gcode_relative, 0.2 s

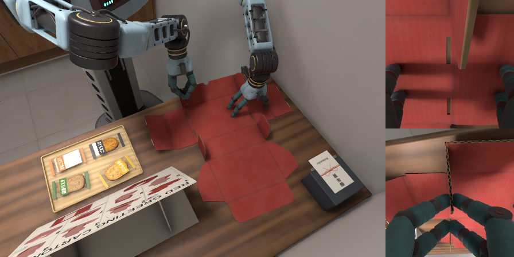R 379 -16 90, 35 -21 -91, 51 86 0, 0, tips 18 -4 130, 19 8 131, -19 5 130, -19 -5 130. L 559 142 15, 1 0 -100, 50 86 0, 112, tips 19 66 131, 19 -66 131, -19 -66 131, -19 66 131. Base. Camera 731 -417 774, -30 40 -87, 77 64 3

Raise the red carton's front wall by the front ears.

T1 G91 G1 X14.4 Y-8.4 Z-4.1 A2.7 B4.3 C-0.3 S0.6
T2 G91 G1 X-0.7 Y-0.1 Z0.2 A0.1 B0.0 C-0.1 S100.8
